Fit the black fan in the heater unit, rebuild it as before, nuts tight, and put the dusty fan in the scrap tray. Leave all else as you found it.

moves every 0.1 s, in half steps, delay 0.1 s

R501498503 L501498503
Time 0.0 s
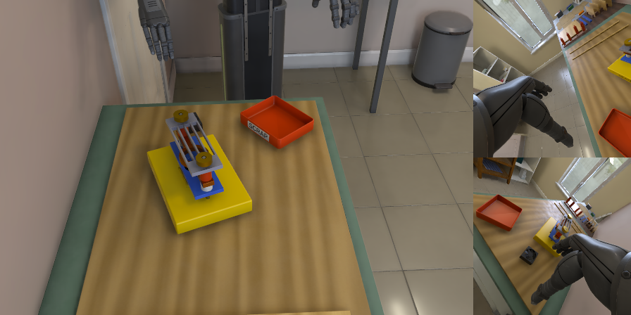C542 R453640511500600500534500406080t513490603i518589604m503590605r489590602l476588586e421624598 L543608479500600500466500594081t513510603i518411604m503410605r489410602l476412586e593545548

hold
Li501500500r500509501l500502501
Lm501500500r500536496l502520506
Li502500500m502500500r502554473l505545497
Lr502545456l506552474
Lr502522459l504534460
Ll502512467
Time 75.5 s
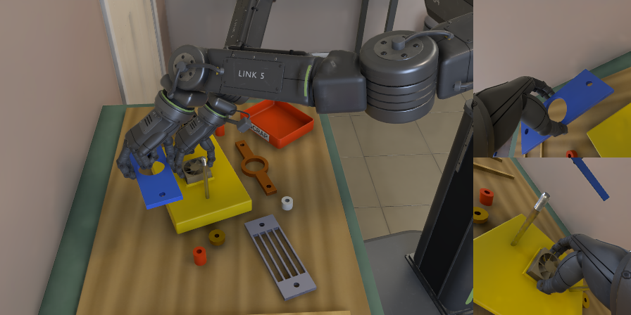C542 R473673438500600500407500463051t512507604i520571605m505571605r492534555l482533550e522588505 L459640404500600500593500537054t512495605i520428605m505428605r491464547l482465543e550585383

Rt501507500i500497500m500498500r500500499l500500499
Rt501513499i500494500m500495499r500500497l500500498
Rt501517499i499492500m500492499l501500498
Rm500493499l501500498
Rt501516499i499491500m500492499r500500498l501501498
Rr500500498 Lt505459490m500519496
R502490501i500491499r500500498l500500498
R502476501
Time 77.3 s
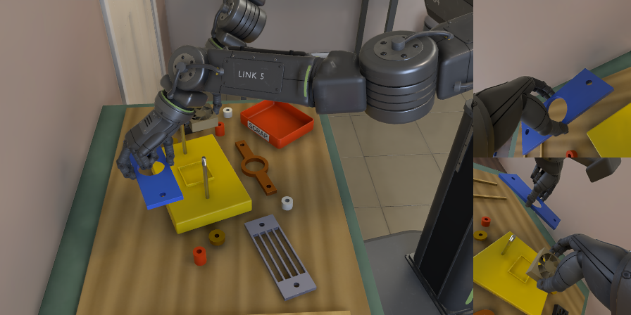C542 R480641446499600500406500465049t513509605i520570605m506570605r492535548l482535543e521564520 L459640404500600500593500537054t513495605i520428605m506428605r491464547l482465543e550585383

R594498603501508498500e526494596
R594500603501508498500e531498594
R594502603501510498500e538504599
R594504603501510498500e544510596
R591516599501510498500
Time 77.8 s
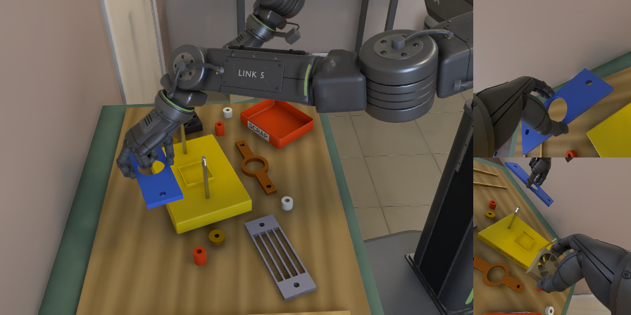C542 R499640467499600500404499471049t513509605i520570605m506570605r491535547l482535543e528563542 L459640405500600500593500537054t513495605i520428605m506428605r491464547l482465543e550585383

R589534596501510498500e553548591
R579558584501512498500
R565584571501512498500e541578556
R548604551501512498500e526584524
R531616531501510498500
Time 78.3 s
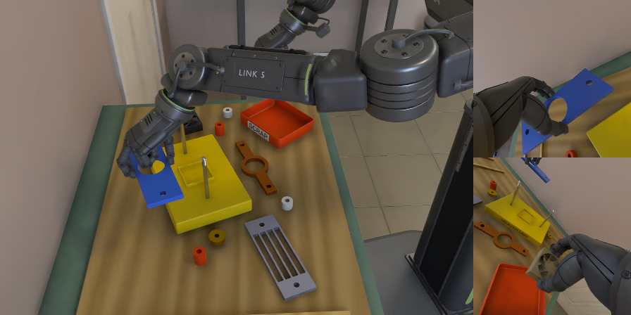C542 R516649485500600500402500478049t513509605i520570605m506570605r491535547l482535543e538572559 L459640405500600500593500537054t513495605i520428605m506428605r491464547l482465543e550585383

R517608515500508500500e504576488
R511588505500506500500e501564485
R506560501
R504530500
hold
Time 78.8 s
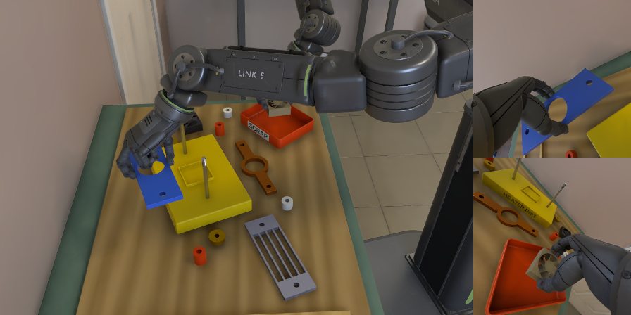C542 R520670490500600500401500484049t513509605i520570605m506570605r491535547l482535543e540587559 L459640405500600500593500537054t513495605i520428605m506428605r491464547l482465543e550585383

hold
hold
R502512496
R504526493
R504538493
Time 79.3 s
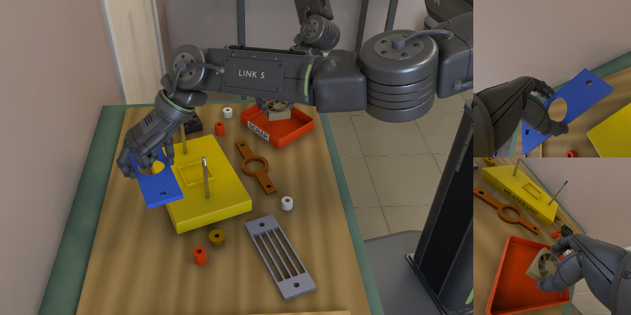C542 R520672490500600500401500484049t513509605i520570605m506570605r491535547l482535543e540589558 L459640405500600500593500537054t513495605i520428605m506428605r491464547l482465543e550585383

R503538495
R504532497
R503524499
R503514499
Rt501513499i499494500m500494499r500501500
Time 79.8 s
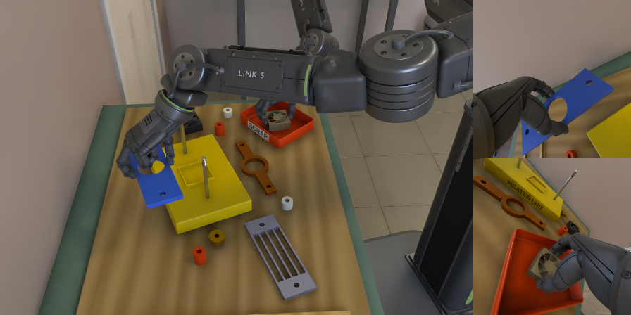C542 R520680489500600500401500484049t513509605i520570605m506570605r491535547l482535543e539593556 L459640405500600500593500537054t513495605i520428605m506428605r491464547l482465543e550585383

Rt500504500i500498500m500498500r500501500
Rt500499500i500501500m500501500r500499500
Rt500499500i500501500m500501500r500499500
Rt500498500i500502500m500502500
Rt500498500i500502500m500503500
Rt500495500i500505500m500505500r500500501l500499501
Rr500498502l500500502
Rr500499505l500499503
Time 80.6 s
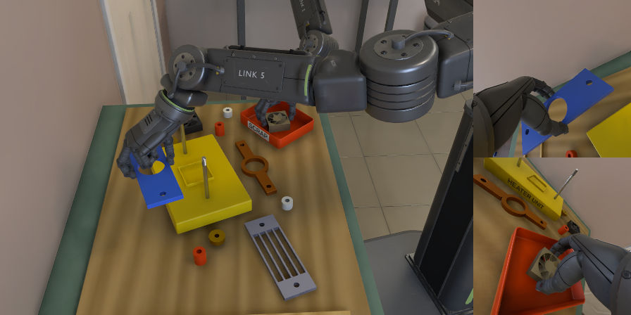C542 R520680489500600500401500484057t513505605i520574605m506575605r491535547l482535543e539594555 L459640405500600500593500537054t513495605i520428605m506428605r491464547l482465543e550585383

R503486499r500499504l501498503 Lt505459489m499519496
R503464499l501499504e498478508
R489440499501496503500t500498500i500502500m500502500r500501503l500500503e499462515
R467422499502492501500r500501503e499446520
R435426501500490500500t500499500e499440520
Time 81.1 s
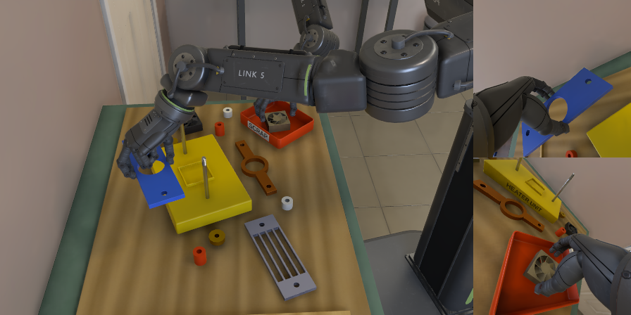C542 R520676489500600500401500484063t513501605i520577605m506577605r492534552l482533548e539591557 L459640405500600500593500537054t515495605i520428605m505428605r491464547l482465543e550585383

R402444500500488500500r500500502l500500501e492444507
R377466501500488500500 Lt501459489i498522496
R366482500500488500500
R361494500499488502500
R361502500499488502500l501499501e465480454
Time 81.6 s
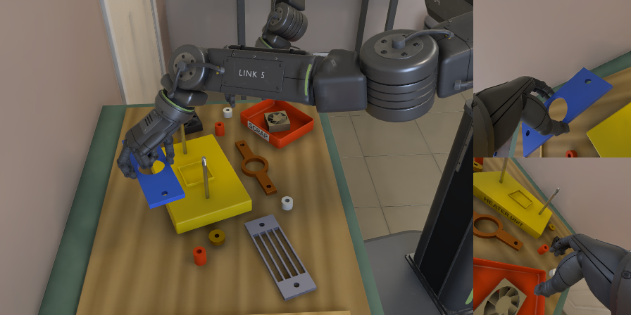C542 R500665490501600501403501475066t513500605i520579605m506579605r492534555l482534549e538581558 L459640405500600500593500537054t514495605i520428605m505428605r491464547l482465543e550585383

R363510501499488502500e461488443
R369520502499486502500e462508437
R392532502499488502500e469524437
R424542500501490503500
R458538499501494503500
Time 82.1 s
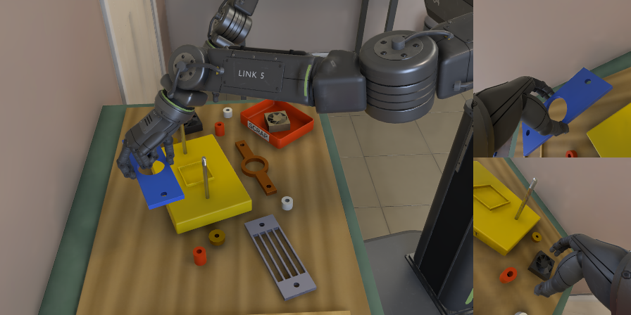C542 R471668491501600500406501466066t513500605i520579605m506579605r492534556l482533550e530580547 L459640405500600500593500537054t514495605i520428605m505428605r491464547l482465543e550585383

R485526499
hold
Lt501459490
hold
hold
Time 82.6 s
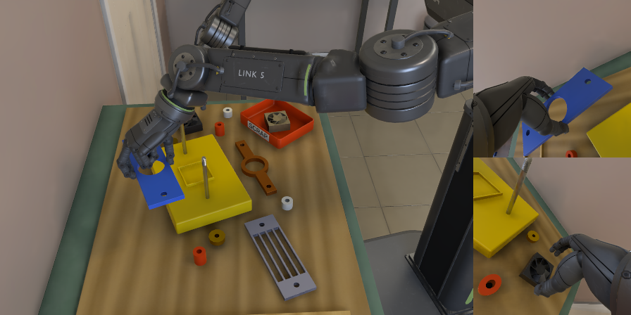C542 R465674491500600500407500464066t513500605i520579605m506579605r492534556l482533550e528583542 L459640405500600500593500537054t514495605i520428605m505428605r491464547l482465543e550584383

R504514497
R504530496t500502500i500497500m500497500
R504540496t500504500i500495500m500495500
R504540497t500504500i500495500
R503528499t500504500i500495500m500495500
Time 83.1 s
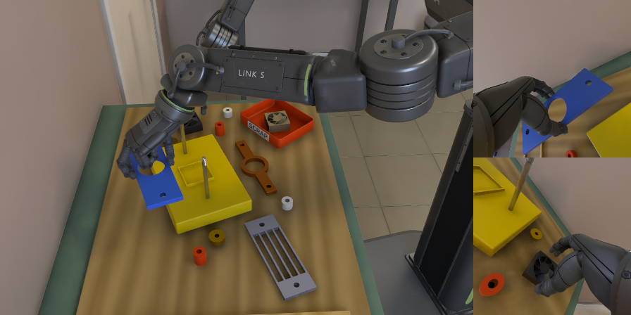C542 R465678491500600500407500464062t513502605i520576605m506576605r492534556l482533550e528586541 L459640405500600500593500537054t512495605i520428605m505428605r491464547l482465543e550585383

Rt500504500i500495500m500495500
Rt500504500i500495500m500495500
Rt500504500i500495500m500495500
Rt500499500i500499500m500498500
Rt500505500i500498500m500498499l500500499
Rt500512500i499495500m499496499r500500497l500500498
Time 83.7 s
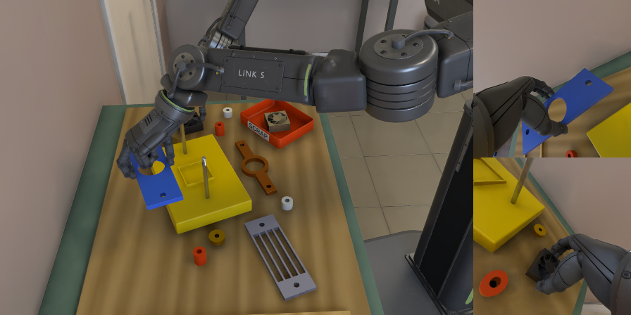C542 R465681491500600500407500464052t513505605i520570605m506570606r492534556l482533550e528589540 L459640405500600500593500537054t512495605i520428605m505428605r491464547l482465543e550585383

Rt501517499i499493500m499494499
Rl501500498
Ri499492499m500492498r500500498l501500498
R503490499r500500498
R503474499i500491499r500500498l500500498 Lt504459490
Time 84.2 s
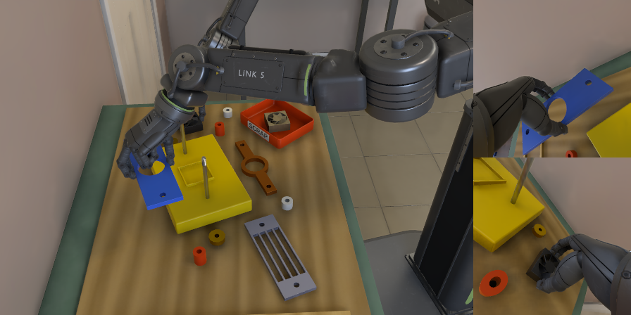C542 R465681491500600500407500464049t513507605i520569605m505569605r492534552l483533547e528589540 L459640405500600500593500537054t512495605i520428605m505428605r491464547l482465543e550585383

R503446499t500515498m500493499r500500498l500500498
R505416498
R506390496i499492499r500500498l500500498
R505372494500498500500
R507366481
